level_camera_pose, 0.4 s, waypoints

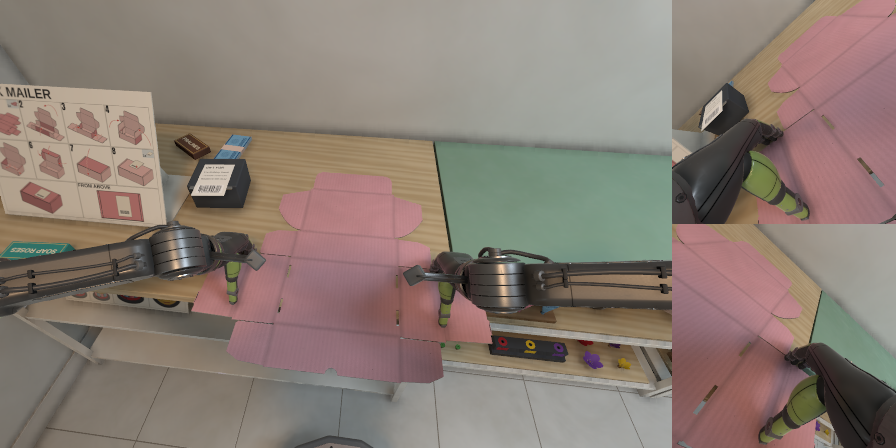R 204 554 312, -1 100 -4, 11 4 99, 96, tips 15 -12 123, 21 106 124, 4 108 125, -13 107 122, -28 104 102. L -193 554 358, 0 100 -4, -12 -4 -99, 96, tips 15 12 123, 21 -106 124, 4 -108 125, -13 -107 122, -28 -104 102. Base. Head 7 48. Camera 570, 0 75 67, 100 0 0
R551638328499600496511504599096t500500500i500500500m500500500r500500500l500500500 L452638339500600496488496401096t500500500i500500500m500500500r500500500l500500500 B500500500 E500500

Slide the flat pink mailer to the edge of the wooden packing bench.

R552636330498600493511507599078t500512501i500483501m500485500r500487500l500491505 L452635338500600496488496401096i501501500m499507502
